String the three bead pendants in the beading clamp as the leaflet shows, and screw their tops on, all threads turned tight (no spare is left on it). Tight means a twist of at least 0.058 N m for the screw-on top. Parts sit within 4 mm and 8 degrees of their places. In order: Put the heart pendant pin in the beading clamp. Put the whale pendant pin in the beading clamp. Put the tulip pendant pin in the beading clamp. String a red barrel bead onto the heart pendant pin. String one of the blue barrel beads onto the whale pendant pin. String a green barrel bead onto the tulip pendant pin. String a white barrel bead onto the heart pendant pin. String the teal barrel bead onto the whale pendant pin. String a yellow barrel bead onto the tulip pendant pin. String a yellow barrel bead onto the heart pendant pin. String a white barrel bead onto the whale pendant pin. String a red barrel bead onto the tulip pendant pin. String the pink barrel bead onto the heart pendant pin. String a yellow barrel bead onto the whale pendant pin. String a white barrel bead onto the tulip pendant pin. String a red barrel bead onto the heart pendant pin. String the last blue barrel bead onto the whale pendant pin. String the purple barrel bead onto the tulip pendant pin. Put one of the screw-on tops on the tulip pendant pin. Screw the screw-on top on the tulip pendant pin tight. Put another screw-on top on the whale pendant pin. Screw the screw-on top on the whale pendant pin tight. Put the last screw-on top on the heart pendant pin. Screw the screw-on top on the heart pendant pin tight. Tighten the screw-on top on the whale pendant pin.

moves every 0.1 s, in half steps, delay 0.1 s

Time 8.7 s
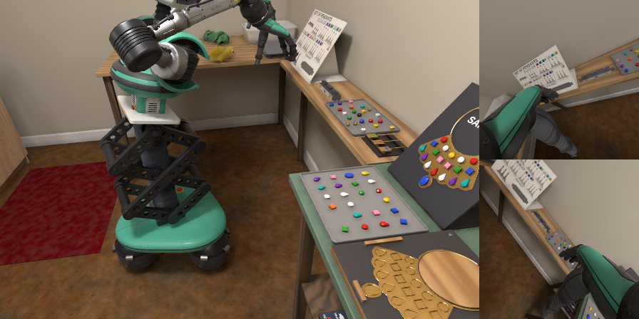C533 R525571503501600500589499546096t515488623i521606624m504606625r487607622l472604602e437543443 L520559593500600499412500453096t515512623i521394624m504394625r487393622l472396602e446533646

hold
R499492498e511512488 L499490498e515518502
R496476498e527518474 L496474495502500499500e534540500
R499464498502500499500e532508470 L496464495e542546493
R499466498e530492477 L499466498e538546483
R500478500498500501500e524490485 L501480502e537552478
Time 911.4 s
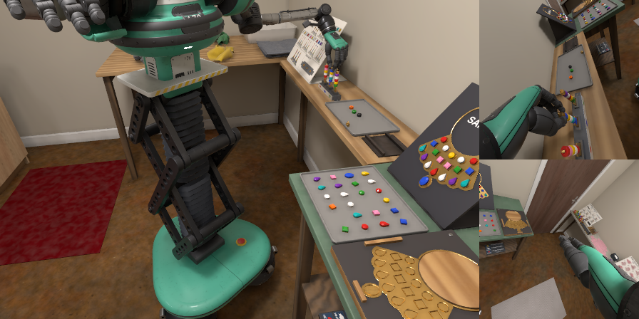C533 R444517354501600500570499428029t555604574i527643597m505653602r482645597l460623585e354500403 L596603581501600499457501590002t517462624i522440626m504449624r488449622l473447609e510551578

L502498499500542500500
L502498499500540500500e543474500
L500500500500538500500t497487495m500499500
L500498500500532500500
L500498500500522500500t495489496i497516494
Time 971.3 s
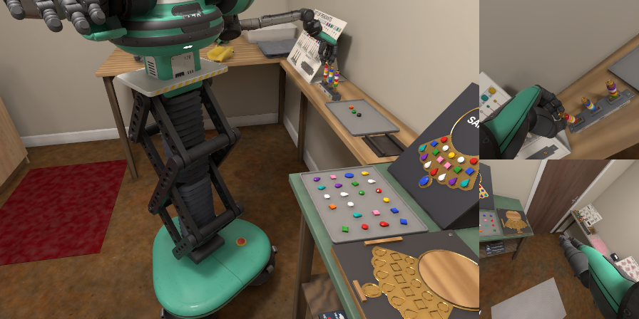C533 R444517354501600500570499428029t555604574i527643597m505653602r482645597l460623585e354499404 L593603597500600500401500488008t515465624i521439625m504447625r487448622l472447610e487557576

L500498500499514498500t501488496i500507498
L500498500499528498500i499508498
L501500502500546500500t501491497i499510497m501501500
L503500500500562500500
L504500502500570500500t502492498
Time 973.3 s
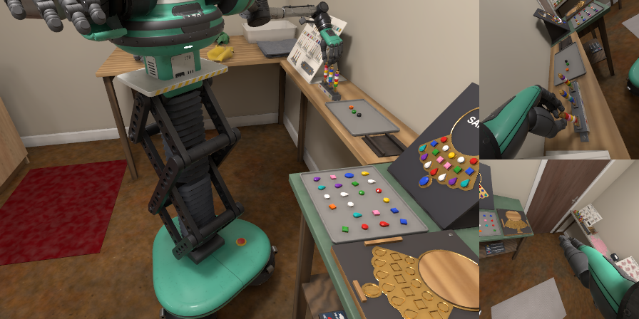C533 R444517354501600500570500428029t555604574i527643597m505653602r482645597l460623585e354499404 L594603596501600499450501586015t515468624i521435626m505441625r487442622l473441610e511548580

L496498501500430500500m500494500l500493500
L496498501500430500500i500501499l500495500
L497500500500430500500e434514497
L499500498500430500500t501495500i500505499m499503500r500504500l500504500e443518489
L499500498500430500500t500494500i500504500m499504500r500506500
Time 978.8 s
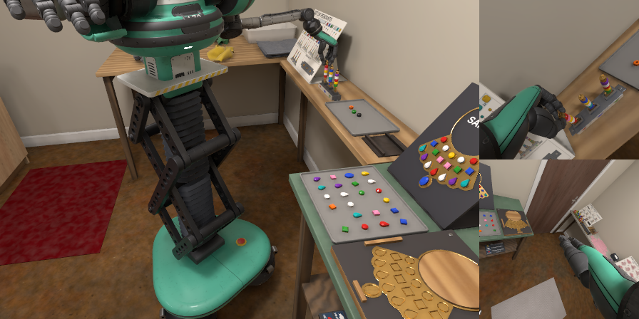C533 R444517354501600500570499428029t555604574i527643597m505653602r482645597l460623585e354500403 L593603596500600500401500516005t514464624i521441626m504448624r487449622l472447609e491554578

L503498500500570500500
L503498500500570500500
L502500499500570500500
L502500499500572500500
L502500499500568500500
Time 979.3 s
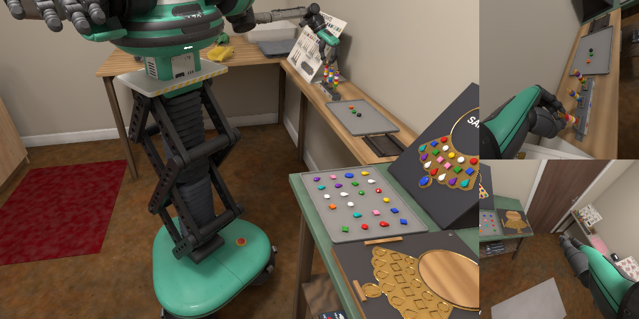C533 R444517354501600500570499428029t555604574i527643597m505653602r482645597l460623585e354500403 L594603596501600500432501573005t514465624i522442626m504449624r487450622l472449609e507549580

L502498499500554500500t503490497i499510496
L500498500500538500500t502493498i499507497
L499500498501520502500t501498499i500502499
L499500498501508502500t499500500i500499500m500499500r500499500l500499500
Lt499501500i500499500m500498500r500498500l500498500
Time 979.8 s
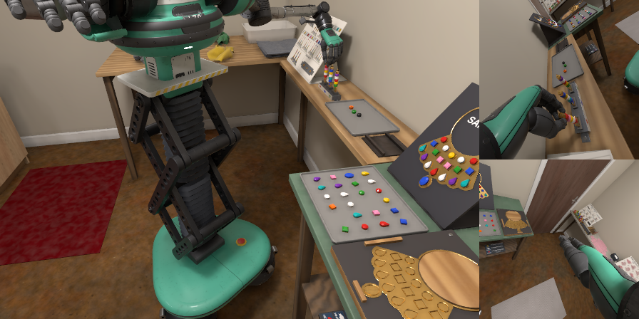C533 R444517354501600500570499428029t555604574i527643597m505653602r482645597l460623585e354500403 L594603596501600499464501593006t515466624i521441626m504449624r487450622l472449609e517545579

L500500500500496500500t500502500i500498500m500497500r500497500l500497500
L501500502500484500500t500502500i500498500m500497500r500497500l500497500
L500500503500472500500t500506500i500494500m500492500r500493500l500494500
L497498503500452500500t500508500i500493500m500488501r500487500l500489500
L497498503500436500500t501506500m500489501r500490500
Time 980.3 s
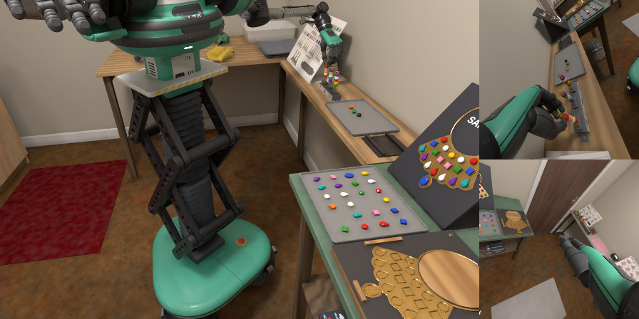C533 R444517354501600500570500428029t555604574i527643597m505653602r482645597l460623585e354500403 L594603596501600499450501587016t514470624i522436626m504442624r487444622l472443609e511548580

L495500504500430500500t501502500i500498499r500491500l501491500
L497500503500430500500l500494500e428518496
L497500500500430500500
L497500500499430498500t500496500i499502500m500503500r500504500l500503500e441520487
L499500498500430497500t500495500i499504500m500505500r500505500
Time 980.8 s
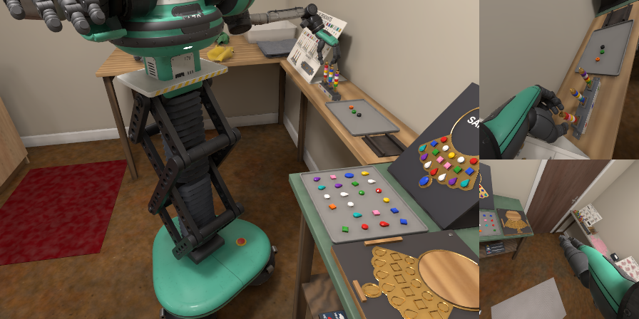C533 R444517354501600500570500428029t555604574i527643597m505653602r482645597l460623585e354500403 L593603597500600500408500538026t515474624i522433625m504433625r487433622l472431609e493554578

L499500498502432499500m500505500r500505500l500505500
L499500498500446500500t500496500i500504500m500505500r500506500l500504500
L499498498500464500500t500497500i500504500m500505500r500505500l500504500
L499500498500480500500t500497500i500504500m500505500r500506500l500504500
L500502500t500496500i500504500m500505500r500506500l500504500
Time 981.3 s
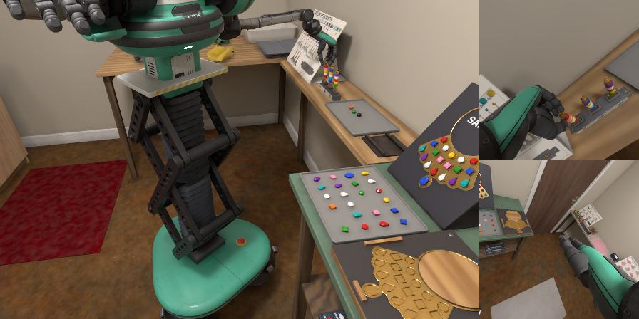C533 R444517354501600500570500428029t555604574i527643597m505653602r482645597l460623585e354500403 L593603597501600501401501490012t515467624i521439625m504441625r487442622l472439609e486557576

Lt500496500i500504500m500505500r500506500l500504500
Lt500501500i500499500m500505500l500504500
Lt500498499i500502499m500500499l500504500
Lt501493498i500504499m500500499
L500500500498502501500t501489497i500506498m500500499
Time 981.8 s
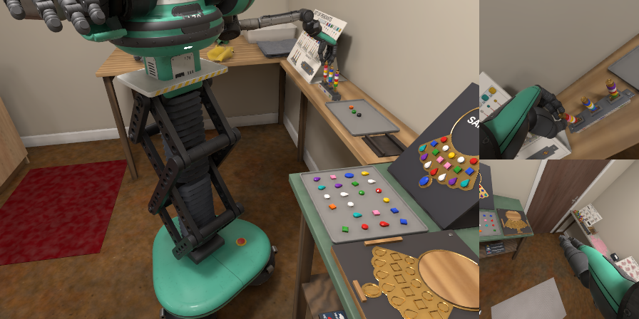C533 R444517354501600500570499428029t555604574i527643597m505653602r482645597l460623585e354500403 L593603597501600500401501489008t515466624i521440625m504447625r487449622l472445609e486557576

L502500499498512501500t501489497i500507498
L503500500498528501500i500508497m500502499l500501500
L501500502498548501500
L501500502499562498500
L503500500499568498500
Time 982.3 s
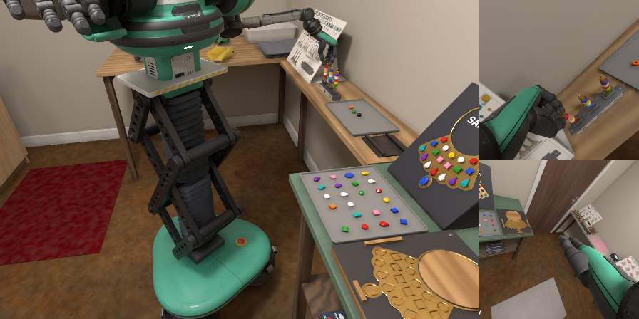C533 R444517354501600500570499428029t555604574i527643597m505653602r482645597l460623585e354500403 L593603597499600499401500516004t514464624i522440625m504448624r487449622l472447609e491554578

L506498500500570500500
L504498499500572500500
L504500499499572498500
L502500499499572498500
L502498499500568500500t503491497
